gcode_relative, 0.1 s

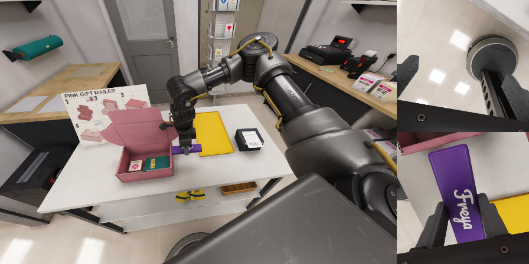R 480 -145 124, 0 0 -100, 95 -31 0, 39. L 380 412 386, 0 0 -100, 0 -100 0, 110. Base. Head -26 46. Camera 123 -35 612, 63 -30 -72, -43 -90 0

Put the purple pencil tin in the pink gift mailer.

T1 G91 G1 X7.5 Y23.3 Z-0.7 A-0.3 B0.1 C0.5 S29.5
